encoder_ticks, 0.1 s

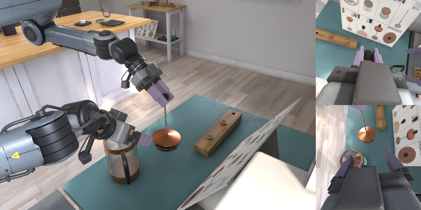R joints 1 29 -50 116 -37 -39 25, 280 56 215, 19 68 -70, 97 -26 0, 94. L joints -46 5 2 134 -15 -39 5, 327 213 248, 72 -17 -67, -22 -97 0, 28. Torso joints 649. Base. Camera 546 -401 636, -32 78 -53, 94 34 -6
2063,2381,1477,3370,1623,1610,2333,94,1522,2100,2073,3569,1880,1605,2110,28,649,0,0,2048

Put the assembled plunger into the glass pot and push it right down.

2063,2381,1478,3370,1623,1610,2332,94,1523,2100,2072,3570,1880,1604,2110,16,650,-42,-9,2075
